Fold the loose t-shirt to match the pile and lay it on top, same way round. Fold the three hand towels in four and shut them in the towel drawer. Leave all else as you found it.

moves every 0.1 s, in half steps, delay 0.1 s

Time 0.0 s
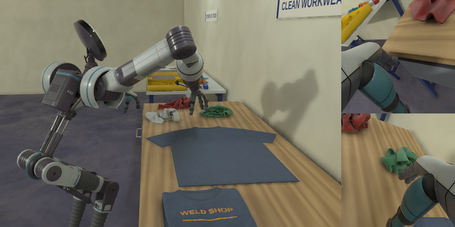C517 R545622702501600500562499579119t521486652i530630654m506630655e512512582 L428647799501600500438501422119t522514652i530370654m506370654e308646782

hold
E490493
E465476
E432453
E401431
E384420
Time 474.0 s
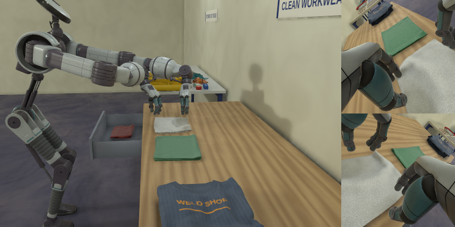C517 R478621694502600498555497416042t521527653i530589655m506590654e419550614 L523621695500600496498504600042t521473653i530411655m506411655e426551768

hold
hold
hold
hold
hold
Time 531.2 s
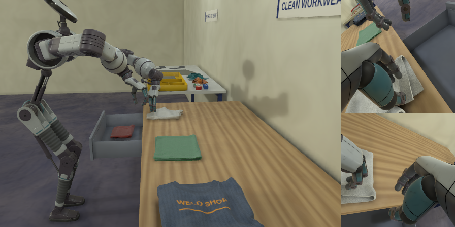C517 R452613718503600498587496452042t521527653i530589655m506589655e404515628 L470635750500600495498505600033t521469653i530416654m506415654e410557868

Re503492505 L500528500t500498500i500501500e501512496
L500518500t501495500i500503500m500501500
Lt501493499i500505499m500502500
hold
Lt500497500i500502500
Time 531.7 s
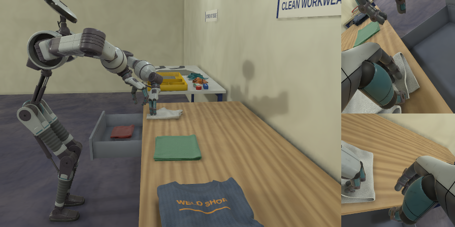C517 R452613718503600498588496452042t521527653i530589655m506589655e404514629 L470640750501600494498506600027t521465652i530418654m506417654e410559868

Lt500501500
Lt500499500m500501500
Lt501491498i500506498m500504499
Lt502482495i500512496m500507498
Lt502479494i500514496m500508498
hold
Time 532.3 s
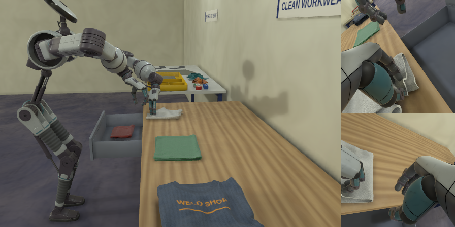C517 R452613718503600498588496452042t521527653i530589655m506589655e404514629 L470640750501600494498506600013t522457651i530424652m506421653e410560868

Lt501489496i499508498m500505499
Lt501488496i499509498m500505499
Lm500505499
Lt502486495i500510497m500506499
Li500511497
Lt502485494m500506498
Lt502485495i500512496m500506498
Lt502484494
Li500512495m500506498
Lt502483494
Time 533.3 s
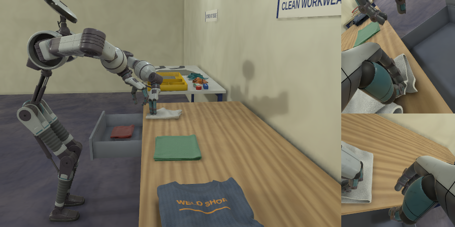C517 R452613718503600498587496452042t521527653i530589655m506589655e404514629 L470640750501600494498506600000t523450650i530429653m506429653e410560868

Li499513496
hold
Li499514495m501506498
L500506502t502482493i500514495m501506498
Lm501506498
hold
L500504502i499514495m500506498
L500496500
L502486498m500507498
L505476497t502481492i500515494
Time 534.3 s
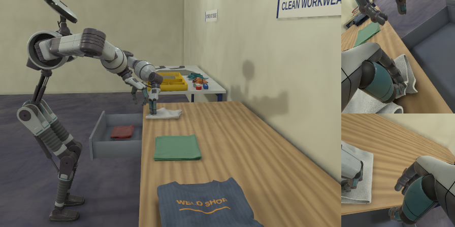C517 R452613718503600498588496452042t521527653i530589655m506589655e404514629 L470639750500600494498506600000t522450651i529430654m506430653e410559868

L505468495m501506497
L505468495t502480492
L503474496
L502484498m500506497e504488499
Le502492498
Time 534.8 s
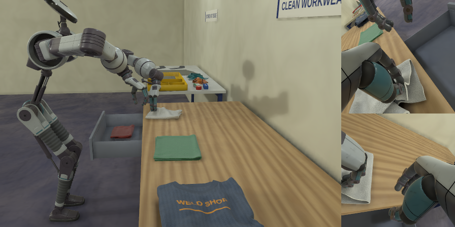C517 R452613718503600498588496452042t521527653i530589655m506589655e404514629 L471633749500600494498506600000t523450651i530430654m506431653e411556868

hold
hold
Lm500492501
Lm500493499
Lm500493499
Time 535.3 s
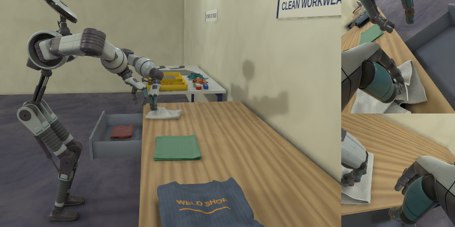C517 R452613718503600498588496452042t521527653i530589655m506589655e404513629 L472632749500600494498506600000t523450651i530430654m506428654e411555868

Lm500492500
Lm500491501
Lm500490502
Lm500493501
hold
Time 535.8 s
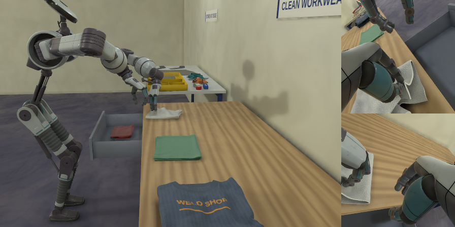C517 R452613718503600498588496452042t521527653i530589655m506589655e404513629 L472632749500600494498506600006t522449651i530430654m506414654e411555868

Lt502482493
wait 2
Lt499508502i500499500m500503500
Lm500505500
Lt499507502m500505500
Lt500504501i500498501m500505500
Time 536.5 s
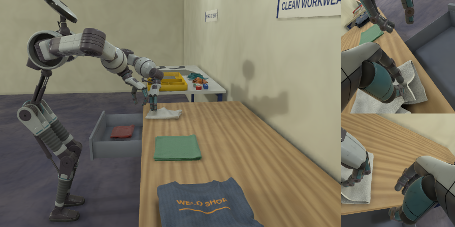C517 R452613718503600498588496452042t521527653i530589655m506589655e404513629 L472632749500600494498506600012t521454653i530429654m506415654e411555868

Lm500505500
Lm500505500
Lm500505500
Lm500505500
Lm500505500
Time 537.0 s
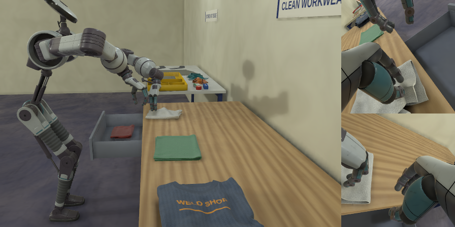C517 R452613718503600498588496452042t521527653i530589655m506589655e404513629 L472632749500600494498506600011t521456653i530427655m506423655e411555868

R499502504500502500500 L504498499m500505500
R498502512500504500500 L511492496m500505500
R498504522500508500500 L520486491502500500500m500505500
R497506528500510500500 L528480489m500505500
R496510534500510500500 L535478486502500500500m500505500
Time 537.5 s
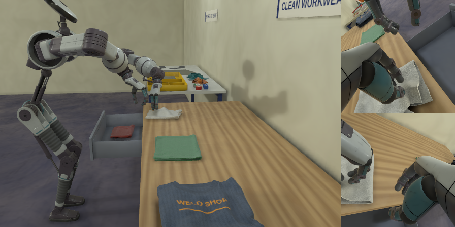C517 R452614721503600499585496448042t521527653i530589655m506589655e407514632 L474630748500600495498505600007t522456653i530427655m506431655e412555866

R496508536500512500500 L537480486504500501500m500505500e520484467
R495508538500512500500e536506549 L539486487m500505500e520486465
R496508536500512500500e534504549 L543492489t500496499i499504499m500501499e516494466
R496508536498512500500 L543498487t501486496i499510497m500503498e513504464
R496508536498512500500 L545498488t500498500i500503500m500498500e513504462
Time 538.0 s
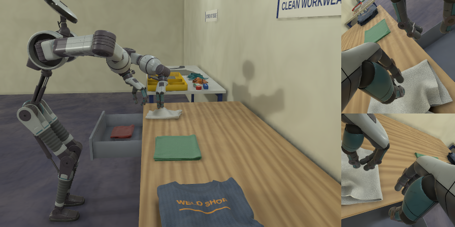C517 R451616730503600498580496440042t521527653i530589655m506589655e415516643 L485626744500600497498503600001t522454653i530429654m506437654e417553857

R496508536500512502500 L543500487t500499501i500503501e513504462
R496510536500512502500 L543500489m500498501e513504462
R496506532500510500500 L538500491t500498501i500504500
R495506526500508500500 L530500491t500497499i500504498m500502499
R497504516 L519502495500500498500t501486495i500510496m500505498
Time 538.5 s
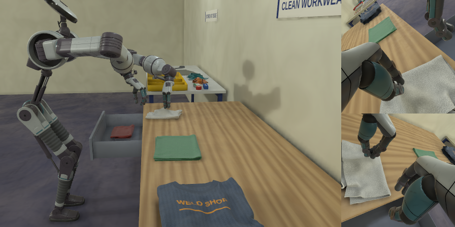C517 R450618739503600498573496432042t521527653i530589655m506589655e422519654 L495626742499600496498504600000t522451653i530434655m506436654e420554847

R499500508500502500500 Lt502477490i499516493m501507496
L502498500t502484494i499512496m500504498
Lt501493498i500506498m500501500
Lt501501500i501501500m500498501
R501500496500498500500 L496500501t500503500i501499500m500496501
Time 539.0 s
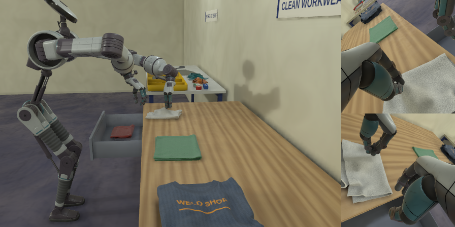C517 R449618740502600497572497431042t521527653i530589655m506589655e423520657 L497626741500600497498503600000t521449652i530436655m506439653e420554845

R502498488500496500500 L487500506500502500500t500510501i500489502m500492501
R504496478500494500500 L473500514500504500500t500518501i501484501m500488500
R503492470500490500500 L462500518500506500500t500518500i500482500m500482500
R502492466500488500500 L456500521500506500500t500512500i500486500m500484501e486494542
R504492464500488500500 L453500522500506500500i499493499m500489501e486492542
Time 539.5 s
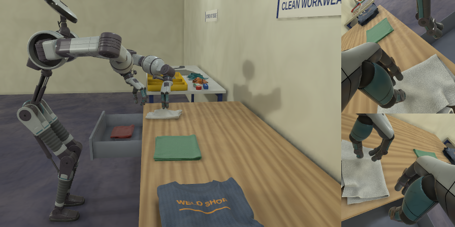C517 R450617736502600497576496435042t521527653i530589655m506589655e421519652 L491626744500600497501503600027t521467653i531418655m506422654e419555850

R504492464500488500500 L453500522500506502500e484496542
R504492464500488500500 L453504522500508502500t501500500i499501499e485502540
R504492464500488500500e470488454 L454510520500508502500e484506536
R504492464502488500500e467486456 L454516518498508502500e482510533
R506490465502488498500 L457522515498506502500
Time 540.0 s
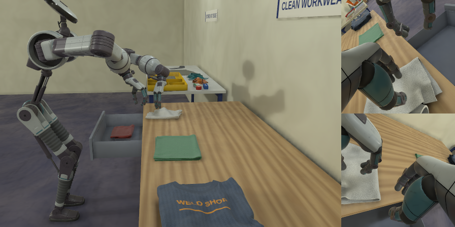C517 R451615726503600498583496444042t521527653i530589655m506589655e414516640 L479627749500600496507504600035t521470653i529414655m506414655e415554861

R504494464500488500500 L459528513498506502500
R504494466500490500500 L464526510498506502500
R505494474500492500500 L472520507498504502500
R503496484 L483512505498502502500
hold
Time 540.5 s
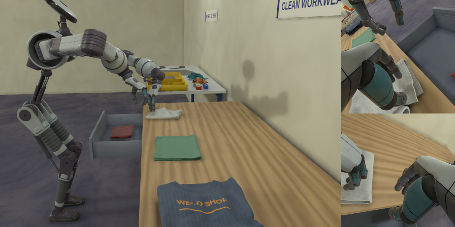C517 R452614718503600498587497451042t521527653i530589655m506589655e405514630 L470633752500600494512506599035t521470653i529414655m506414655e410558868

L498502502
hold
R500500500
L500506500
L500514500
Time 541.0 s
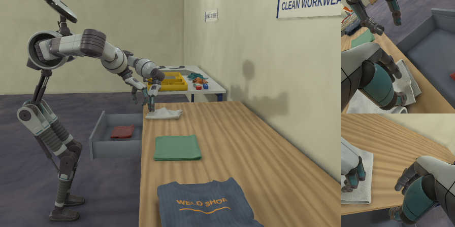C517 R452614718503600498587497451042t521527653i530589655m506589655e404514629 L469633752499600494512506599035t521470653i529414655m506414655e410559868

L500522500
L500524500
L500526500e501506496
L500524500
L500518500
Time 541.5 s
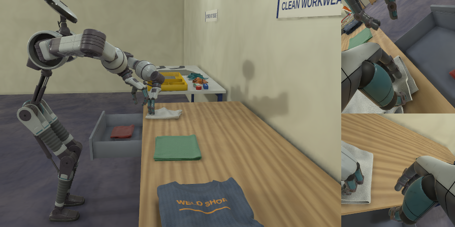C517 R452614718503600498587497451042t521527653i530589655m506589655e404514629 L469639752499600494512506599035t521470653i529414655m506414655e410561867

hold
Li501500500
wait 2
Lt500498500i500503500m500504500
Lt500496500i500504500m500505500
L500506500i500505500m500505500
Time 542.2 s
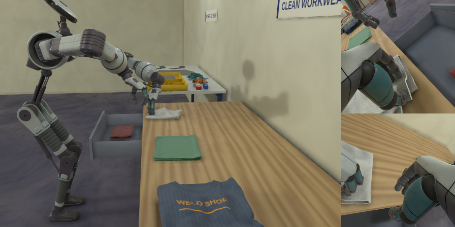C517 R452613718503600498587497451042t521527653i530589655m506589655e404515629 L469640752499600494512506599034t522469653i530415654m506415655e410562867

Lt500496500i500505500m500505500
Lt500496500i500505500m500506500
Li500505500m500506500
Lt500496500i500505500m500506500
Lt500496500i500506500m500506499
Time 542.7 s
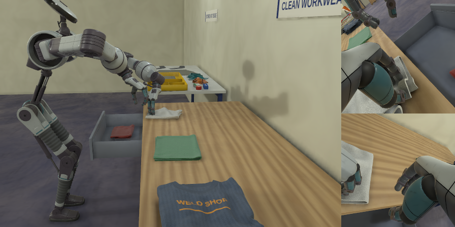C517 R452613718503600498587497451042t521527653i530589655m506589655e404515629 L469640752499600494512506599022t522465653i530422655m506423655e410562867

Lt500496500i500506500m500506499
Lt500495500i500506500m500506500
Lt500495500i500507500m500505500
Lt500494500i500508500m500506500
Lt500493500i500508499m500506499
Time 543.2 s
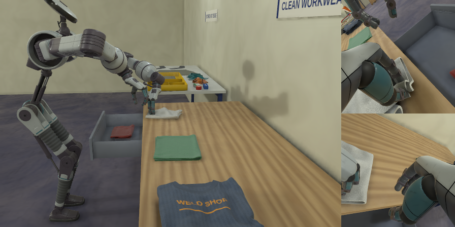C517 R452613718503600498587497451042t521527653i530589655m506589655e404514629 L469640752499600494512506599011t521461654i530429656m506430655e410562867

Lt500492499i500509498m500507499
Lt500497499i499504499m500507499
Lt501490497i499508497m500503498
Lt502479494i499514495m501506496
Lt503470490i499520492m501508495
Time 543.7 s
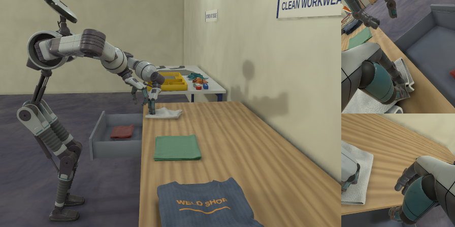C517 R452613718503600498587497451042t521527653i530589655m506589655e404515629 L469640752499600494512506599005t521460654i530435655m505435655e410562867

Lt504469489i499520492m501509496
hold
hold
Li491513494
hold
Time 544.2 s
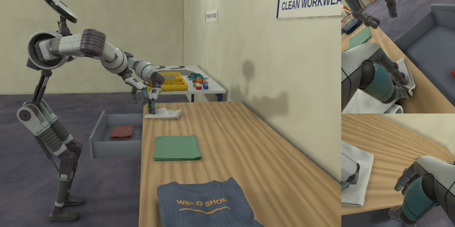C517 R452613718503600498587497451042t521527653i530589655m506589655e404515629 L469640752499600494512506599000t521457654i537440654m506435655e410562867

Lt504470489i493515493
Li498518492
hold
hold
hold
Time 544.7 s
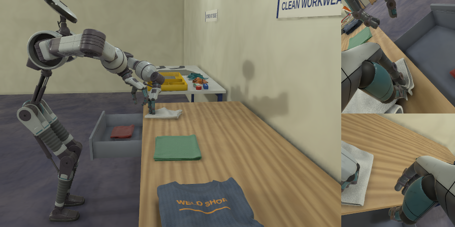C517 R452613718503600498587497451042t521527653i530589655m506589655e404514629 L469640752499600494512506599000t520457654i534439655m506435655e410562867

Li494516493
hold
Li497518492
Lm501510495
hold
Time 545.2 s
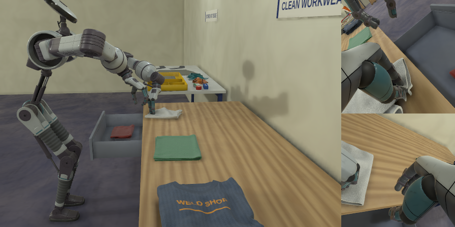C517 R452613718503600498587497451042t521527653i530589655m506589655e404514629 L469640752499600494512506599000t518457654i530438655m506435655e410562867

hold
Lt505470489
hold
L498506502
L500498500
L502488498
L505476495
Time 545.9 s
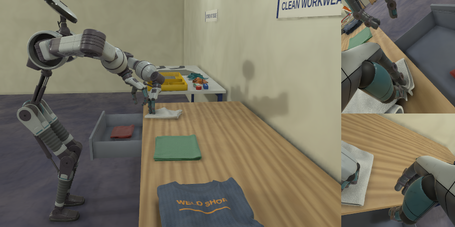C517 R452613718503600498587497451042t521527653i530589655m506589655e404515629 L469639752499600494512506599000t519457654i534439655m507435655e410561867

L508468491
L514466490
L521470487502498500500
L525474486502496500500
L525478484502494498500e516478480
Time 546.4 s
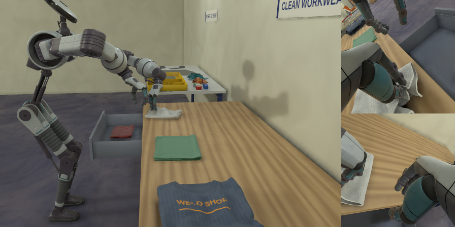C517 R452613718503600498587497451042t521527653i530589655m506589655e404514629 L473631750499600494511506599000t519457654i534439654m507435655e412558865

L525480484502496498500e516478480
L525478484502496498500
L521484487502496500500
L516486491
L509494495
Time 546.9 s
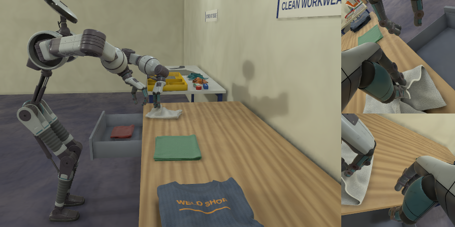C517 R452613718503600498587497451042t521527653i530589655m506589655e404515629 L479626746499600496507504600000t519457654i534439654m507435655e415554860

hold
hold
hold
R500504510500502500500e512496514 L504500501
R500506522500506500500e523500529 L509500497500498500500
R500510535500510500500e535502543 L515500497
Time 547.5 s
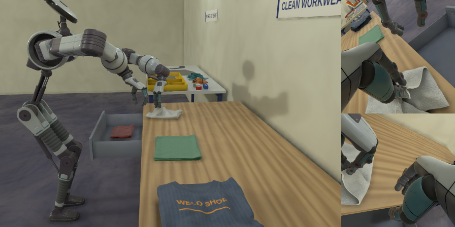C517 R452614719503600498587497450042t521527653i530589655m506589655e405514630 L480626746500600496507504600000t519457654i534439654m507435655e416554859

R499514542500512500500 L519502497
R499516551500514500500 L519502495500498500500
R500514555500516500500 L521498494
R498518555500516500500e545516569 L521500494
R498518555498516500500e544514575 L521502494500498498500
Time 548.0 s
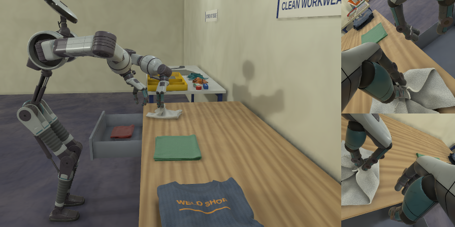C517 R452617731503600498580497440042t521527653i530589655m506589655e415517643 L485626744500600496506504600000t519457654i534439654m507435655e417554855

R500516555500518500500e540516574 L521500494
R505518554500518500500 L521500494500498500500
R511522551500516500500 L521502496500498500500
R520520550500514500500 L523498494
R524522547500514500500 L521500494500498498500
